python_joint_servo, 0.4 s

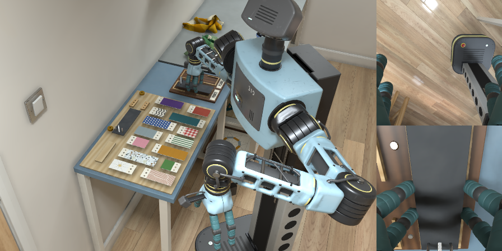R joints -25 13 77 93 28 -99 -120, 47 -612 37, -1 2 -100, 66 75 1, 50, tips 19 -33 131, 19 33 131, -19 33 131, -19 -33 131. L joints 151 79 -131 113 107 -105 122, 383 369 397, 0 0 -100, 0 -100 0, 112, tips 19 66 131, 19 -66 131, -19 -66 131, -19 66 131. Torso joints 789. Base. Camera 676 936 1288, -27 -69 -67, -94 35 2
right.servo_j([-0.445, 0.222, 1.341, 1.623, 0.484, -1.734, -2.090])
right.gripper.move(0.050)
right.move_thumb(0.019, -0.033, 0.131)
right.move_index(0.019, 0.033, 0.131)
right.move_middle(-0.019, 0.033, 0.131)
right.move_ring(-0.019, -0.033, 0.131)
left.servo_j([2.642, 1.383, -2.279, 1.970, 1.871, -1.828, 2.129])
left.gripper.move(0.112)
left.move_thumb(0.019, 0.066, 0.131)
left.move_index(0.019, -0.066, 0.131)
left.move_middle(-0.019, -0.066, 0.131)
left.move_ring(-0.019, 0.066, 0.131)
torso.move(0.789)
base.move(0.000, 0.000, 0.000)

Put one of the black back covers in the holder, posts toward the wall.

right.servo_j([-0.436, 0.234, 1.332, 1.610, 0.479, -1.731, -2.084])
right.gripper.move(0.035)
right.move_thumb(0.019, -0.018, 0.128)
right.move_index(0.019, 0.010, 0.125)
right.move_middle(-0.019, 0.010, 0.125)
right.move_ring(-0.019, -0.009, 0.125)
